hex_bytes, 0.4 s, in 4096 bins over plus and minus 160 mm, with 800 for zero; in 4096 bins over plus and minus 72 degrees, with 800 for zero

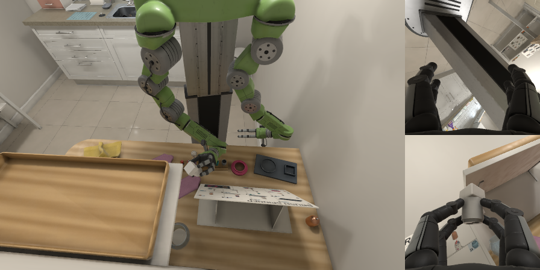R -46 683 319, -42 -51 -75, -86 48 16, 27, tips 19 -22 146, 18 22 145, -18 21 145, -18 -21 145. L 256 981 719, -79 50 35, -62 -65 -45, 126, tips 18 74 147, 18 -74 147, -18 -74 147, -18 74 147. Base. Camera 1706, -2 81 59, 100 3 0

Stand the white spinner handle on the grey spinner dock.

79F4E2663A8D84655CE64800800800800800800800800800800800800800800800800800800000800800800800800800800800800800800800800800800
